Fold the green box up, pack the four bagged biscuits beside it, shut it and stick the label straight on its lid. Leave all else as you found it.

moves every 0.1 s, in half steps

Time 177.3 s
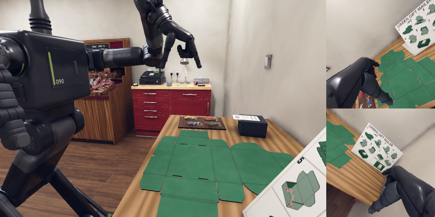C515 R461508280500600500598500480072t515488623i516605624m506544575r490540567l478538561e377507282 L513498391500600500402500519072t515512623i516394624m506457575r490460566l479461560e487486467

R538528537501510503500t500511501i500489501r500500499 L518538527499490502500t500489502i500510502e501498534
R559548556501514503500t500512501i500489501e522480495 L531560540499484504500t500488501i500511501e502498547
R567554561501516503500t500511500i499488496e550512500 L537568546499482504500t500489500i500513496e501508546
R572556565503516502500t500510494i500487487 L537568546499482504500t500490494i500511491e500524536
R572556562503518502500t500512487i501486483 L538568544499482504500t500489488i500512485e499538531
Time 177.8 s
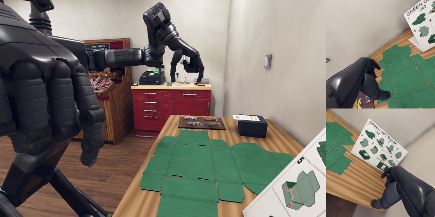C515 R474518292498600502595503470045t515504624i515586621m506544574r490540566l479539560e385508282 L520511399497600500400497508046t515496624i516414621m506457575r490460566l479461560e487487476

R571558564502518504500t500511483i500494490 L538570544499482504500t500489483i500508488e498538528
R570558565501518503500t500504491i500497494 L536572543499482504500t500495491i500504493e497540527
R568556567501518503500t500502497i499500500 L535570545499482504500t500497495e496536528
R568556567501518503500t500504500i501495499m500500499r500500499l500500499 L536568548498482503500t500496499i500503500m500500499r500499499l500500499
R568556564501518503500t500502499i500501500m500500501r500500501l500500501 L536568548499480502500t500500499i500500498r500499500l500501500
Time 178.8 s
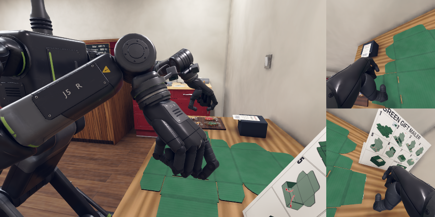C515 R509548323492599506581510443029t515516607i516578607m506544575r490540566l478539560e426529304 L539547420490599497403489477027t516483608i516424607m506457574r490460565l479461559e484505487

R570556565502518501500 L536570548499482502500t500501499
R570554565501518503500 L536572548499482502500
R570556565501518503500 L535572545499482504500
R571560564501518503500 L533568534501484503500
R563564554502516501500 L526564519499490502500
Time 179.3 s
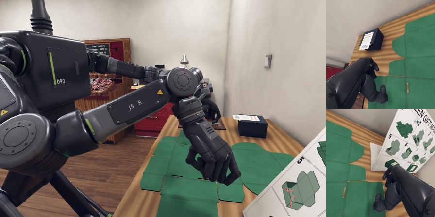C515 R527563339490599509571513431029t515517607i516578607m506544575r490540566l478539560e442532323 L548565430487599495409486462029t516484607i516423607m506457574r490460566l479461560e482513487

R543560533 L518556505
R524558511 L511550498500498500500
R516560498 L510546492
R511554498 L508542491
R506532499 L506524494
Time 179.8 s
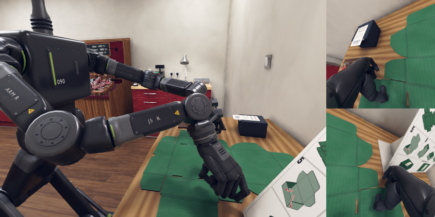C515 R534578343490599510568514428029t515517607i516578607m506544575r490540566l478539560e446534333 L552579430487599494409485460029t516484607i516423607m506457574r490460566l479461560e481518481

hold
R498498499
hold
L497498501
hold
R497496501 L497498501
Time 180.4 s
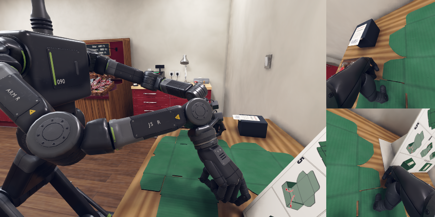C515 R535580343491599510569514429029t515517607i516578607m506544575r490540566l478539560e446534333 L552580430487599494409486460029t516484607i516423607m506457574r490460566l479461560e481519481

R497494501
hold
L497496501
hold
hold
R500512500 L497510493
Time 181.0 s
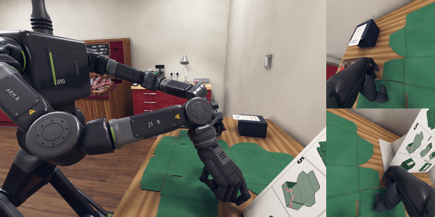C515 R535579343491599510569513428029t515517607i516578607m506544575r490540566l478539560e446534333 L552580430487599494409486460029t516484607i516423607m506457574r490460566l479461560e481519481

R503526502 L498522484501500498500
R507522514502500501500 L499520473
R508504524 L497502472
R486500522 L478498483
R466500518i500499501 L459498492e497502527
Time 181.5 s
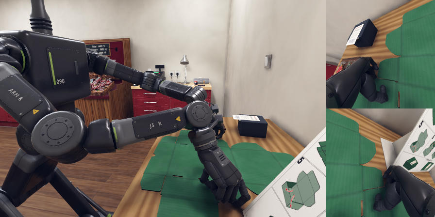C515 R535582345491599510568513428031t515517607i515582607m506544575r490540566l478539560e446535335 L551582426488599495410487459032t516484607i515418608m506457574r490460566l479461560e481520477

R463502512 L463502497
Ri501494501 L476502496i501506500
Li501507500
Ri501493500 Li501508500
R497504508i501493500
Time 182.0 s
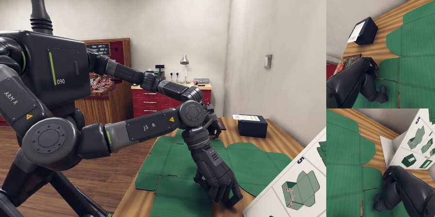C515 R531582345491599510568513428031t516517607i515581608m506544575r490540566l478539560e443537333 L548582427489599495410488459031t516484607i515419608m506457574r490460566l479461560e481520481

Ri501492499 Li501508499 B496499500
Li501509499 B485497500
Ri501492499 B469493500
Li501509500 B455490500
Ri501492500 B448488500
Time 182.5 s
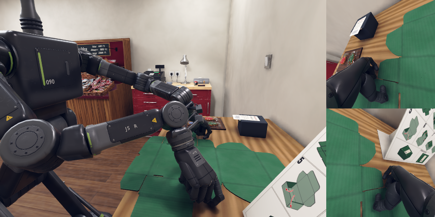C515 R521582345491599510568513428030t516517607i516580607m506544575r490540566l478539560e431538332 L537582427488599495410487459030t516484607i516420607m506457574r490460566l479461560e469520482

B448488499
Ri501492499 Li501509499 B454489499
Ri501492498 Li501509498 B466492500
B482496501
hold
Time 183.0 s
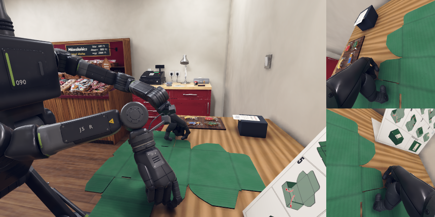C515 R496582343491599510567514427029t515517607i516579608m506544575r490540566l478539560e410538332 L513582426489599495410488458029t516484607i516423609m506457574r490460566l479461560e447521480

Ri502492498 Li501507497
Ri501492498
hold
hold
Li501505499
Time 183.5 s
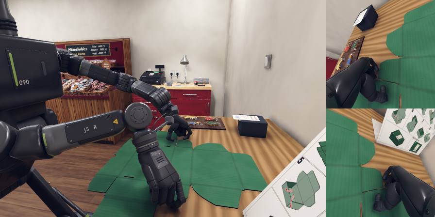C515 R498582343491599510567513427029t515517607i516578608m506544575r490540566l478539560e411537332 L515582427488599495410487458029t516484607i516423607m506457574r490460566l479461560e448520480

Li501505499
hold
hold
R497490512502494501500 L492488490496506502500
R497480512502492501500 L492476490496508502500
R498470513501490498500 L493468488497510501500
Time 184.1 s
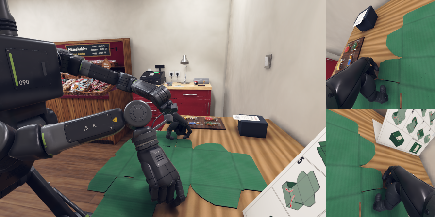C515 R498580344490599510569514429029t515517607i516577608m506544575r490540566l478539560e410537331 L514580427487599494409486460030t516484607i516422608m506457574r490460566l479461560e448520481

R498466518501486498500 L493466486498512499500
R497466522499478497500 L489464481499520497500
R497466529499468497500 L486464474499530497500i501507498
R499472538499460494500i501493498 L483470467498540496500
R499480545503456492500 L482478462496544495500
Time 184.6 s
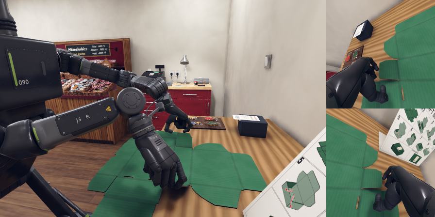C515 R498571347493600506582509444028t515517607i516576606m506544575r490540566l479539560e409536328 L513571424490599497403490479029t516484607i516423606m506457574r490460566l479461560e448517485

R500492548503454492500 L482488459494546494500
R497498544504454493500i501496500 L482496462493546496500i501506500
R497506541505454496500 L481502463493546496500i501505501e496500521
R496512538505454496500i500497503 L482508466492546497500i500504503
R503498528504456493500i500500502 L492494473492544494500i500500502
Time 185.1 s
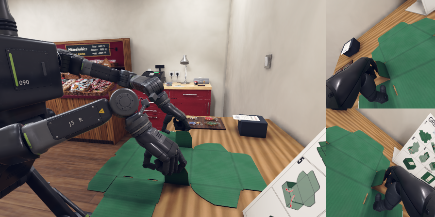C515 R499570355497600507597504477026t515517607i517572606m506544575r490540566l479539560e406537324 L511570416494600494401495515026t516484607i517428607m506457574r490460566l479461560e447517490

R500496529506458492500i500502502 L489494473492544494500i500498502
R501500527507458493500i500503501 L489500476492542494500i500497501
R503506528508460491500i499504501 L493506474489540495500i499496501
R507518533509464489500 L493518467487536494500
R508532539509468489500i499503500 L493528460487532494500i499497500
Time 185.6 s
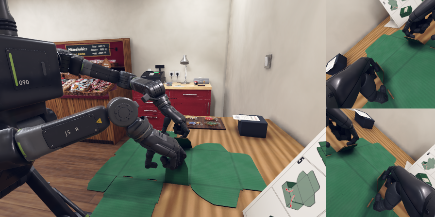C515 R500573363501599513599497510028t516517607i516576608m506544575r490540566l479539560e404538323 L509572408496599488412503547028t516484607i516424608m506457574r490460566l479461560e446518492

R507546536511472491500 L491542463486528496500i500497500
R504550527510478492500i500502500 L494550472486524496500i500497499
R501538513509486494500i500502500 L496540488489516498500
R499520504505492496500 L498522496
R502510501 L499512497
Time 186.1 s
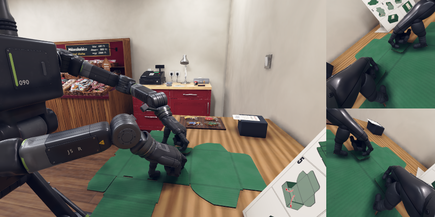C515 R502581368504598519597491524029t516517607i516578607m506544575r490540566l479539560e403542325 L509581403496598480420508559030t516484607i516421607m506457574r490460566l479461560e444524490

R499508502498498499500 L499508497501502498500
R486472496493490500500e502484479 L492468509505510496500e507476514
R471430486487480498500 L479426524510520492500e508454542
R455402470484474495500 L470400545512526489500i500500501e503444564
R439406462484474495500 L459406559512526489500i500501501e492450574
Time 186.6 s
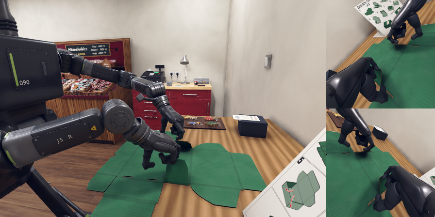C515 R496569364505599512592491537030t516516607i516579608m506544575r490540566l479539560e402537318 L505569409500599487429509570030t516484607i516421608m506457574r490460566l479461560e445518496

R423420446484476495500i500499500 L450420579511526488500i500501500e478454588
R420432440487478494500 L449432588511524488500
R443458455491484496500 L464458565
R474482481 L484482528504506498500
hold
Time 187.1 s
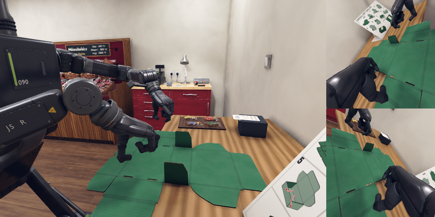C515 R483558354508600504586491550029t516516607i516578608m506544575r490540566l479539560e393532305 L497557423505600492439509579029t516484607i516422607m506457574r490460566l479461560e440510513

R501500498
hold
hold
Li500500501
Lt501503506i500495508m500500508r500501503
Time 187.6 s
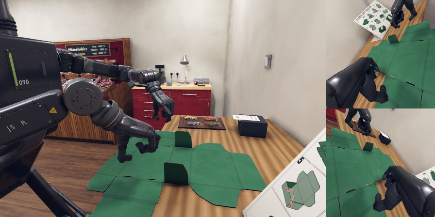C515 R484558354507600505586491550029t516516607i516578608m506544575r490540566l479539560e393532305 L497557423505600492439509579030t516484607i516422608m506457575r490460566l479461560e440510513

Lt502511514i501485516m499491529r499500520l501503508
Lt501521516i502477515m498463546r498479547l499494533
L497498501t496524509i504482508m498440540r496448551l495465548
Lt500516503m499447521r498436533l490440535
Lt499507500i503496499m499473503r500460510l494446512
